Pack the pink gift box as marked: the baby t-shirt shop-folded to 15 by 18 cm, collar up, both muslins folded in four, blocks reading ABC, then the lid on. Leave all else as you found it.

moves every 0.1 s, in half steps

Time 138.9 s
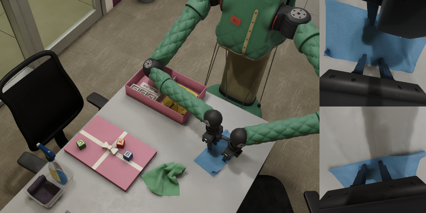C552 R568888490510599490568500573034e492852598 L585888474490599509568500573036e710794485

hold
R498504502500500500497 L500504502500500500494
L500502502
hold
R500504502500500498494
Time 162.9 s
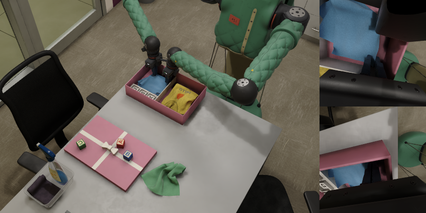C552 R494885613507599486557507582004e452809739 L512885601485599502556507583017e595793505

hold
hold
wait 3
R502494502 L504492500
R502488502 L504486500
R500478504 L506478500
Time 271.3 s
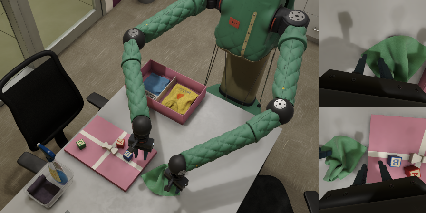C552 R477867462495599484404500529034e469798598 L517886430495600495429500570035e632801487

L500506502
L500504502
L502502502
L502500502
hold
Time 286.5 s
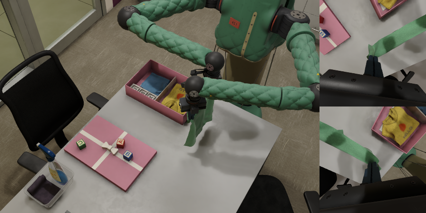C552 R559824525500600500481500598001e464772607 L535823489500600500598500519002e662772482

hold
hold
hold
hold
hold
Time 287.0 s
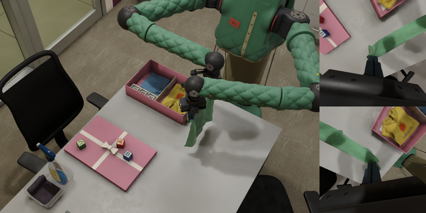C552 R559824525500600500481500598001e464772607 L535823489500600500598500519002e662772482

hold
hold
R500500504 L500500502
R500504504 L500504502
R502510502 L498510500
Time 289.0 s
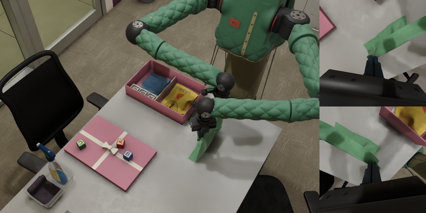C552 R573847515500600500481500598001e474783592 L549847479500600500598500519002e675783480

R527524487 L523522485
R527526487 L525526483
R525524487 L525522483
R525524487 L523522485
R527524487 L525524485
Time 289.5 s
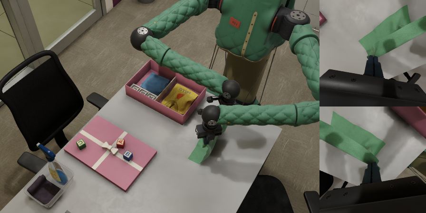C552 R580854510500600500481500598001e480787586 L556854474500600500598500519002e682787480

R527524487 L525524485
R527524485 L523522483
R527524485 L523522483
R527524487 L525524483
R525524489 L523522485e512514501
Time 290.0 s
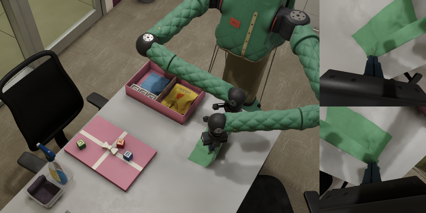C552 R587862505500600500481500598001e487792580 L563862470500600500598500519002e688790481

R524524489 L521522485e510514502
R522520489 L519520487e506514500
R518518493e523526483 L516518489
R514514495e517514487 L512510491
R510504498e516510489 L506502496
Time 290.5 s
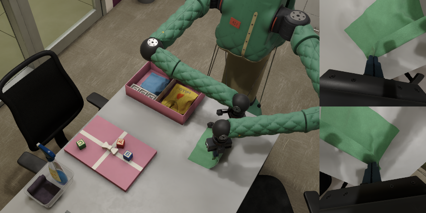C552 R592867502500600500481500598001e491795576 L568868466500600500598500519002e692791481

R508506502 L504504500
hold
L500496500
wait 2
R498496504
R496496506 L496496502
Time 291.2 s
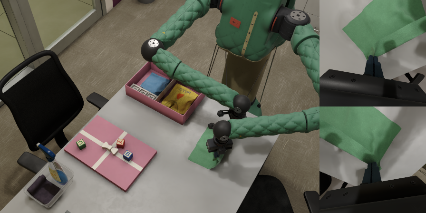C552 R593869502500600500481500598001e492796576 L568869466500600500598500519002e692792481

R494498508 L492496504
R490498508 L490496506
R486500511502498500500 L486496509
R483500513 L484498509500498502500
R479502513500498500500 L482500511
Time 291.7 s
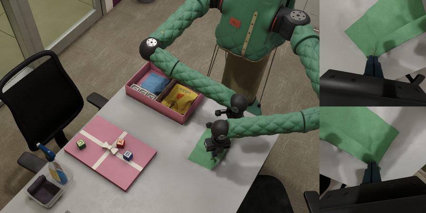C552 R590869503500600500480500598001e490796578 L566869467500600500598500519002e690792481

R477502515500498500500 L481502513498498500500
R479504515 L479502513498496500500
R479506515500498500500 L480504511
R479510513500496500500 L482508511500498500500
R481510513 L482510511500498500500
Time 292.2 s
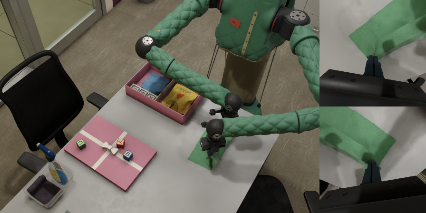C552 R584872506500600500478500598001e485797582 L561871470500600500598500522002e685794480

R483510513 L482510511
R481510513500498500500 L482510509
R481512513 L482510509500498500500
R483514513 L482512511
R483514513 L483512513
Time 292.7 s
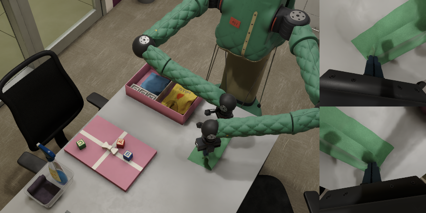C552 R579876509500600500477500597001e481799586 L556875472500600501597500523002e680796480

R483514513502498500500 L482514511
R483514515 L482514511498498502500
R485514513 L482514511
R485514513 L484514511
R485516513 L484516511
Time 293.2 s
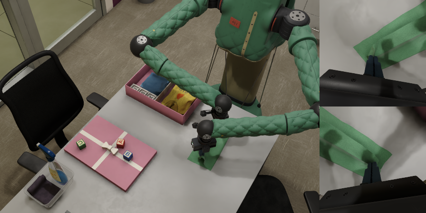C552 R574880512500600501476499597001e478801589 L552880475499600500597501524002e676799480

R486516511 L486516509
R488514509 L488514507
R492510508 L490510506
R494508508 L492508506
R496506506 L494504506
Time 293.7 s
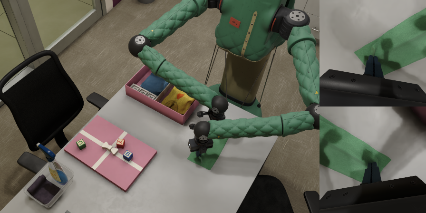C552 R571884513500600501476499597001e476803591 L549885476499600500597500524002e673802480

R498504504 L496500504
L498498502
hold
R500496504
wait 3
R500498502
hold
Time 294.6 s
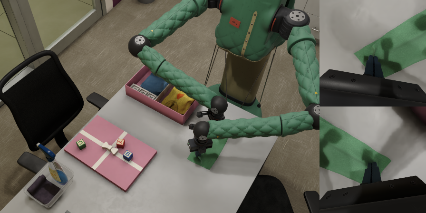C552 R570885514500600501476499597001e475804592 L548885476499600500597501524002e672802480

R500500504498500498500 L498500502
R500502504498500498510 L498502502498500498510
R500502504500500500507 L500502502498500498507
R500502502500500500517e504504496 L500502500500500500517e486502501
R498502502 L498502500e484504501
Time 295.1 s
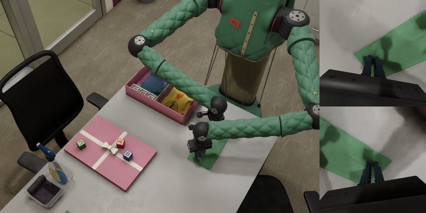C552 R571887514500600500476500597007e475804592 L548887476500600500597500524018e672802480

R498502506498500500519 L496500502500500500520
R498500508 L494500502
R498498508500500500509 L492498500498500500510
R498496510 L492496500
R498496510500500500503 L494496502500500500503
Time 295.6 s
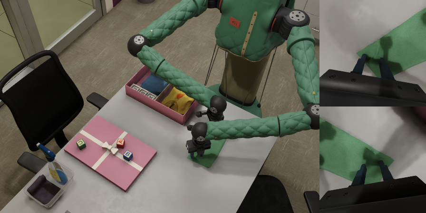C552 R570887516500600500476500597042e474804593 L547887476500600499597500524042e670802480

R498494508 L494494502
R498492506 L496492502
R498492504 L498490502
R500490502 L500490502
R500490502 L500490502
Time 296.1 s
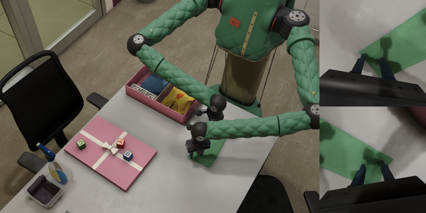C552 R570885516500600500476500597041e474803593 L546885476500600500597500524042e669801480

R500490502500500500503 L500490502
R500490502500500500503 L500490504
R500490502 L500488504500500500503
R500488502 L500486502
R500484502 L502484502
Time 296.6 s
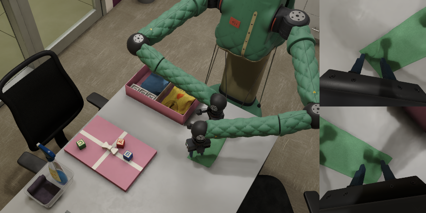C552 R570883516500600500476500597044e474802593 L546883476500600500597500524045e670800480

R500480498 L504480504
R502478496 L508478506
R504478494 L508480506
R502482492 L508482504
R500488494 L506486504
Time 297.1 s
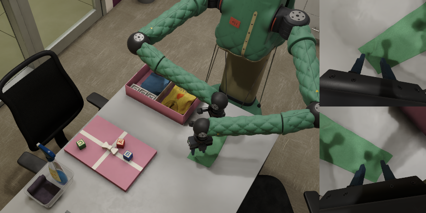C552 R570879514500600500476500597044e474800592 L548879476500600500597500524045e672799480

hold
hold
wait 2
R498496504500502500500 L502496500500498500500
R496496506500504500500 L506494500500494500500
R492494508500508500500 L510494498498490500500
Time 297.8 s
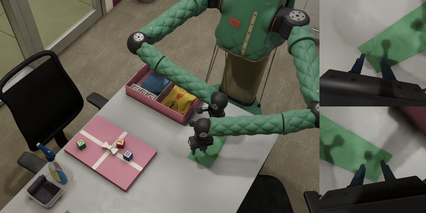C552 R570878514500600500477500597044e474800593 L549878476500600500596500526045e673798480

R486492511500512500500 L514492493498488500500
R480490511500516500500 L522490491500482498500
R477490513500520500500 L528490491500476498500e512496499
R475492513500524500500e485498517 L533492488500474500500
R471492513500526500500e485500519 L538492490500472500500
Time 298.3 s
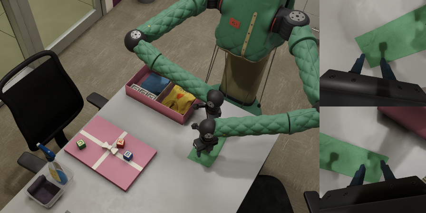C552 R565877517500600500494500600044e470799597 L555877473500600499590500544045e679797480

R468492510498526500500e487506519 L542492496500472500500
R466496506498526500500 L544496500502474500500
R468496500498528500500 L542496506502474500500
R472496491498528498500 L541496512502472500500
R473498483498526498500 L539498518502472502500
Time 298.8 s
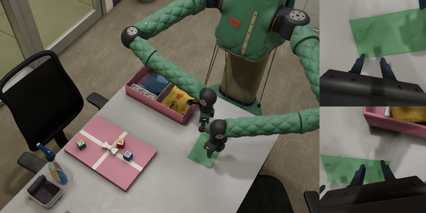C552 R556876516501600498520502598044e466799603 L567876473500600501575500566045e691796481

R477500479498526496500 L535500524502474502500
R481502475498524496500 L533500530504474502500
R481502473498522496500 L532502535504476504500
R487504471498520494500 L526504537504478504500
R490508468498516494500 L520508539504480504500
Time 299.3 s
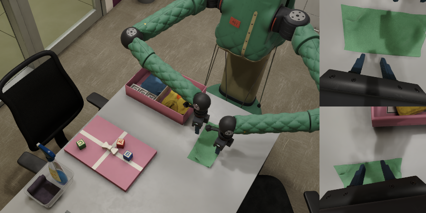C552 R551877509504600496541502591044e465802604 L576877481496600503558499582045e702798483

R499512470498512494500 L512512537502482504500
R507514472500508494500 L506514532500486504500
R509516480 L501514524500492504500
R508514490e515514483 L499516516500494502500
R506510496e511510487 L496512510
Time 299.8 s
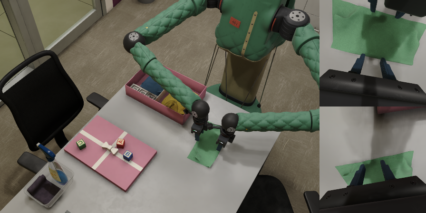C552 R552882502508600496547500588044e468806600 L577882488493600504547500588045e705802484

R504504500e510508490 L498506506
hold
hold
hold
R498500502
R498502502 L500500502
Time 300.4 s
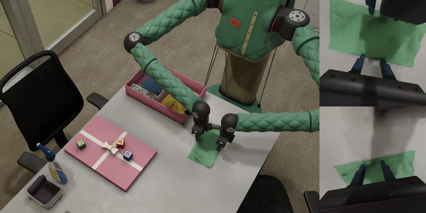C552 R552883501507600496547500588044e469806600 L577883488493600504547500588045e705802484

R500504502 L500504502
R500506502 L502506502500498500500
R500510502 L504508502
R500510502 L504508502e492504498
R500510502 L504508502
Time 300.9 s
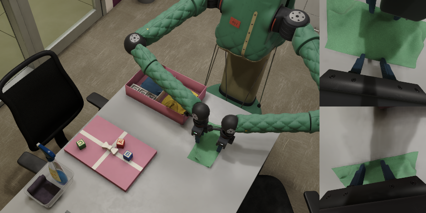C552 R553886501507600496547500588044e469808600 L578886488493600504546500589045e705803484

R498506502 L502506502
R498504502500498498500 L502504504500498500500
hold
R500498502500500500500 L500498502
hold
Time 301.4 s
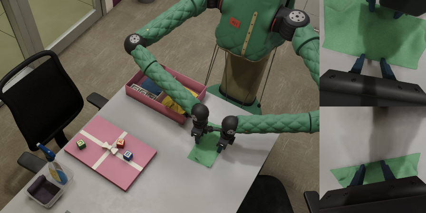C552 R552888501508600496546500589044e469809600 L579887488492600504546500589045e706803484

hold
hold
hold
R500500502 L498498502
R500504502 L498502502
R500506502 L500506504
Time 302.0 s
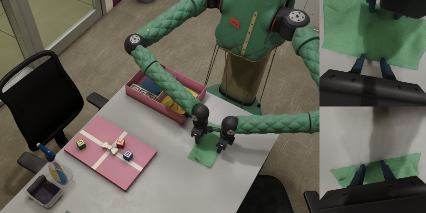C552 R553888501508600496546500589044e469809600 L578888488492600504546500589045e706804484

R500508504 L500506504
L500508502
hold
hold
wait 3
R500506502500500500497 L500506502500500500496
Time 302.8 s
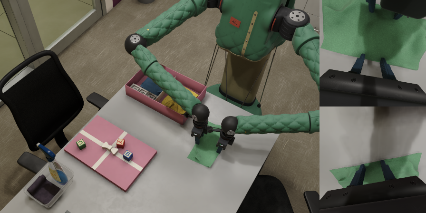C552 R553888501508600496546500589044e470809600 L578888488493600504546500589044e705804484

hold
R500506504502500498497
R500506504
R500506504500500500496 L500506502500500500497
hold
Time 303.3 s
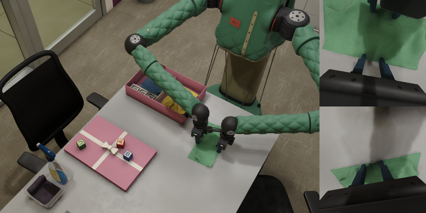C552 R552888501508600495546501589038e470809600 L578888488493600504546500589038e705804484

hold
hold
R500506504502500498496 L500504504500500500496
L500506504
R500508504500500500500
hold
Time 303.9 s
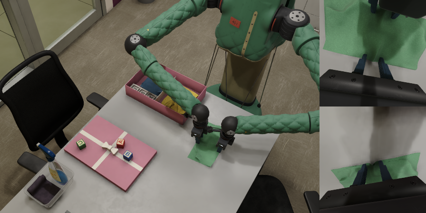C552 R552888501508600495546500589034e469809600 L578888488493600504546500589035e705804484

R500506504502500500497 L500506502500500500497
hold
hold
hold
R500508506500500498497 L500506504498500500496
